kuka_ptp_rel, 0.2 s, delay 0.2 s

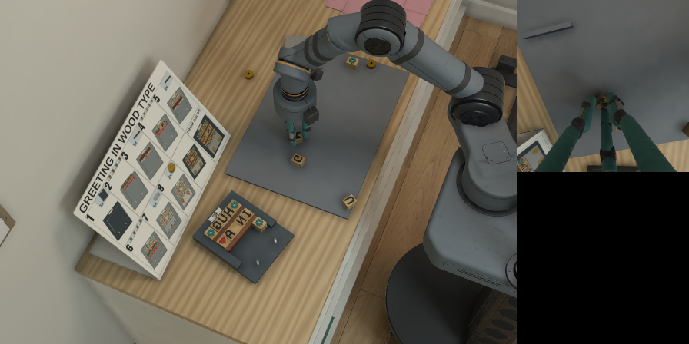R joints 54 -66 43 98 -12 46 -120, 538 -42 35, 0 0 -100, -86 -51 0, 28. Torso joints 724. Base. Camera 142 825 1644, 24 -40 -88, -91 -41 -6

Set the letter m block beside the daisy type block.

PTP_REL {A1 -0.19, A2 0.22, A3 -0.80, A4 0.05, A5 -0.26, A6 0.91, A7 -0.27}
GRIP(20.8)
